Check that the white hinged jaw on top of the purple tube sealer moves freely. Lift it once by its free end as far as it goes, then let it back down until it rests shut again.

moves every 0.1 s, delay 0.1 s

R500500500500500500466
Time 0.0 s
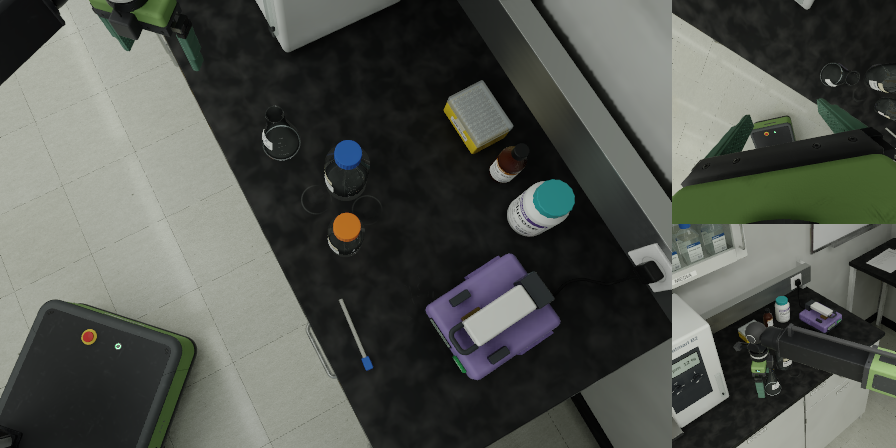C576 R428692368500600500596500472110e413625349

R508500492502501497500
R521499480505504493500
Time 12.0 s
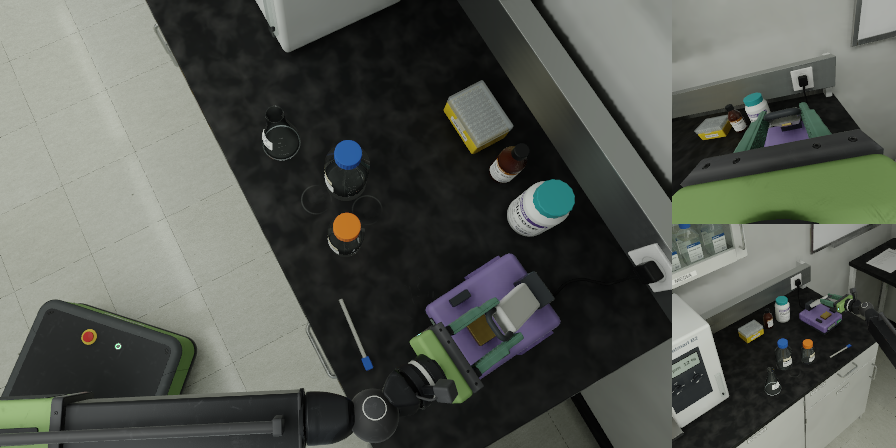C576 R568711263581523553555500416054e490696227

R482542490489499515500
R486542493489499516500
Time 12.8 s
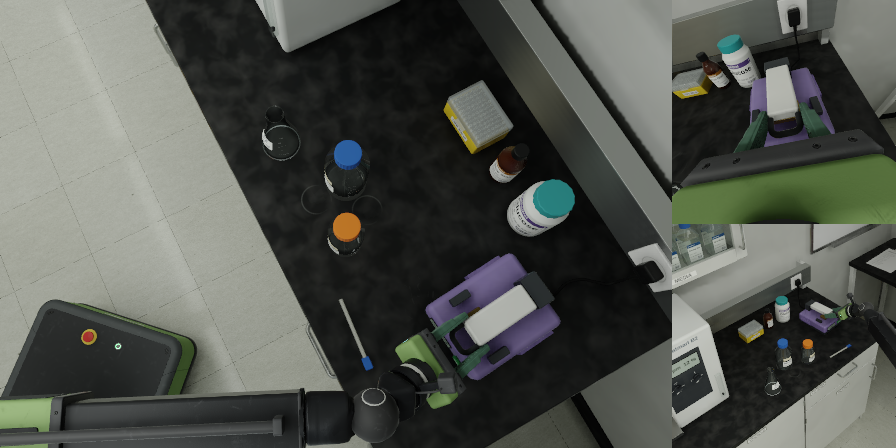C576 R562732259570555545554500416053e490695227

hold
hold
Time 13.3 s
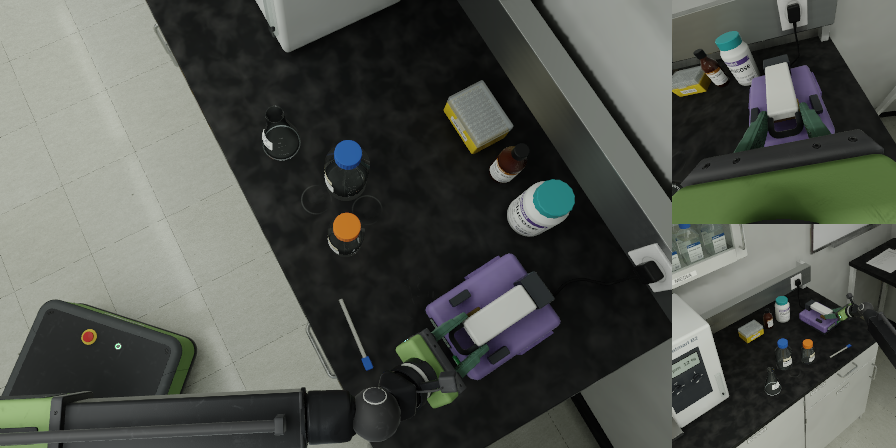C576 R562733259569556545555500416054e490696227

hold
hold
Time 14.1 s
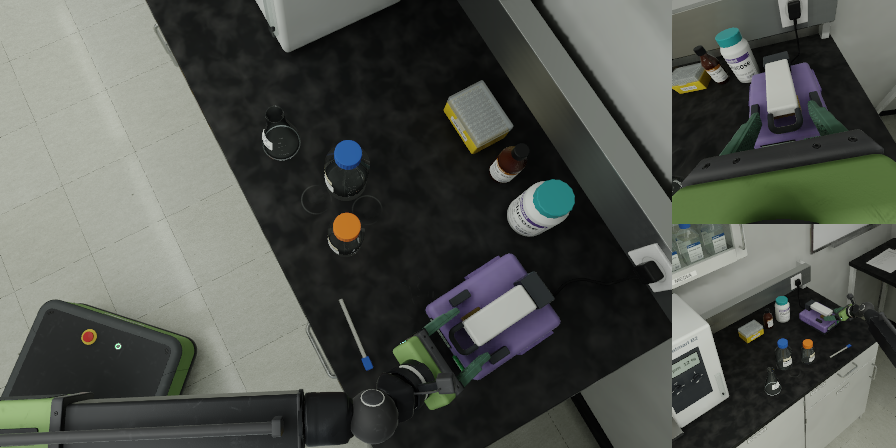C576 R559733257569556546555500417080e489695226

R464481477505500492500
R463476476506500490500
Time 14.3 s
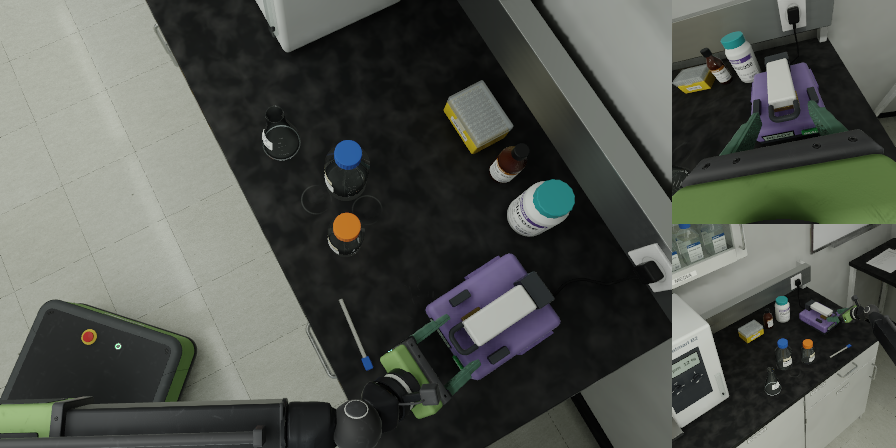C576 R554731254571553547555500417080e483696223

R466473478507500489500
R471472481507500489500
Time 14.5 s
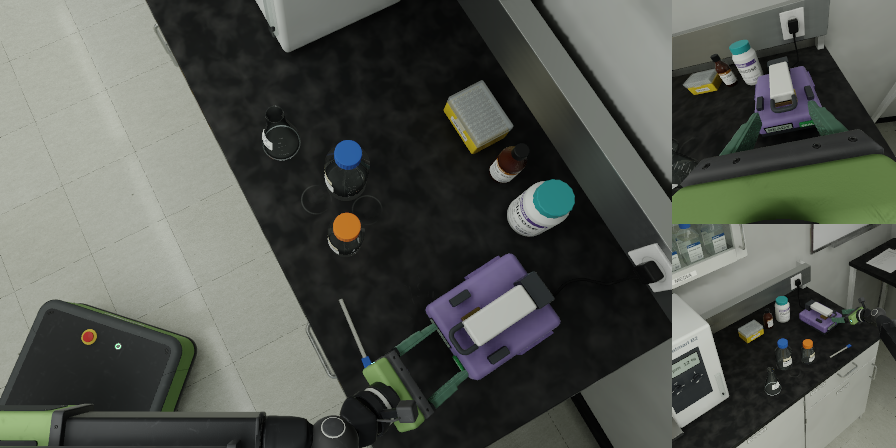C576 R548727250574547548555500416080e475696218

R479477486506500491500
R488486492
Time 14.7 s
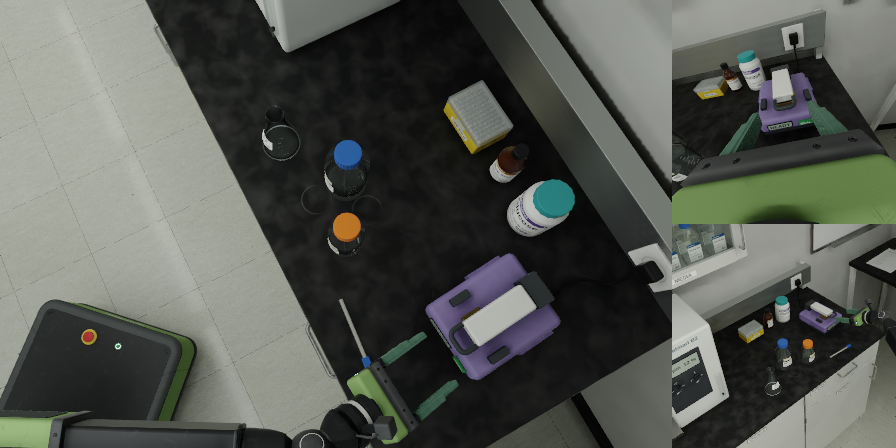C576 R543722246577540550555500416080e468696214

hold
hold
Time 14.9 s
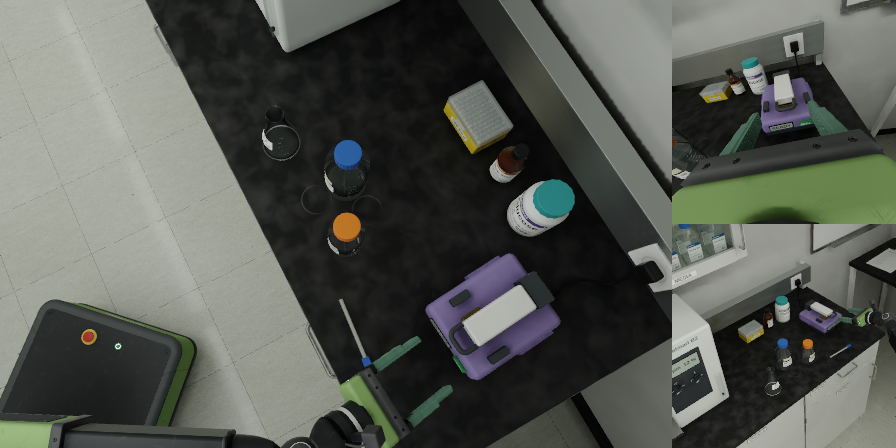C576 R541720245578537551555500416080e464696212

hold
hold
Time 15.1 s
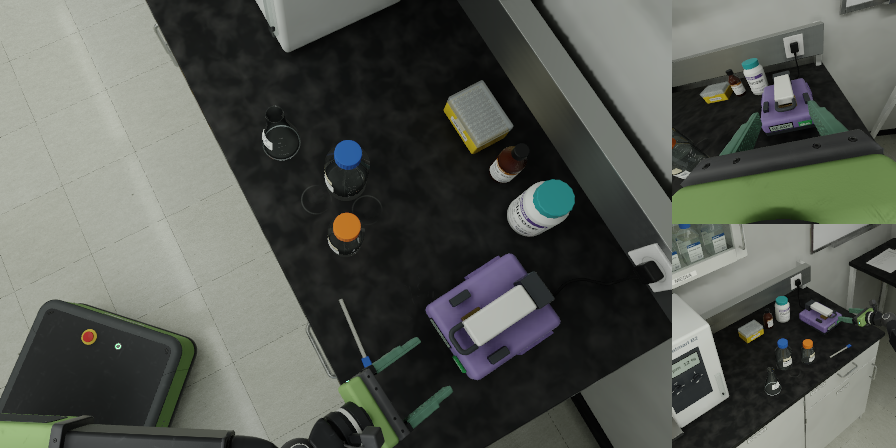C576 R541720245578536551555500416080e464696212

hold
hold
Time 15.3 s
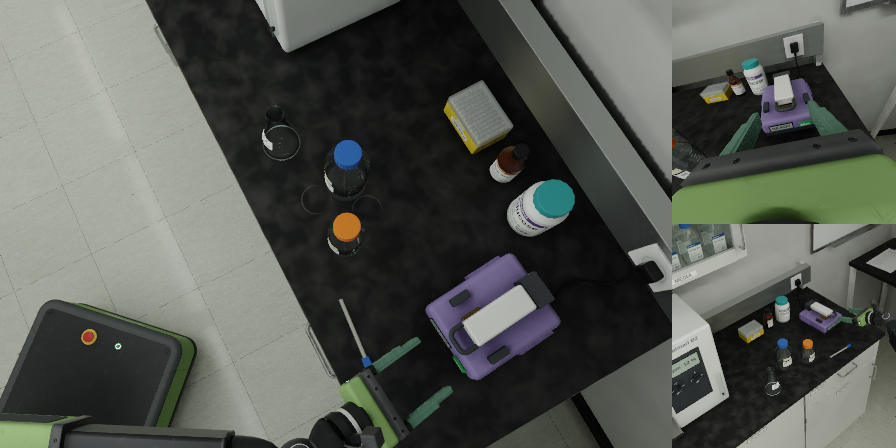C576 R541720245578536551555500416080e464696212

hold
hold
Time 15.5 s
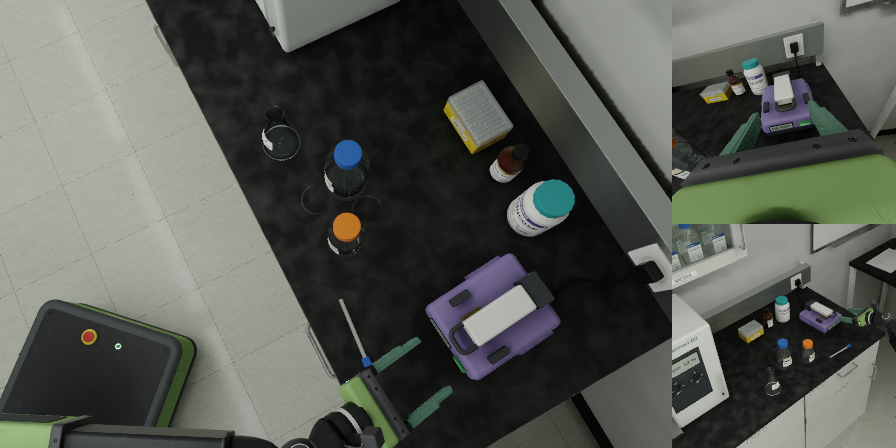C576 R541720245578536551555500416080e464696212

hold
hold
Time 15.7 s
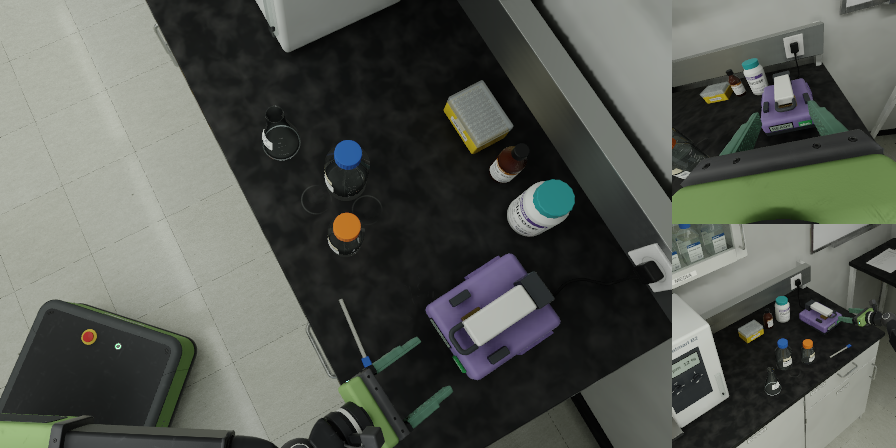C576 R541720245578536551555500416080e464696212

done
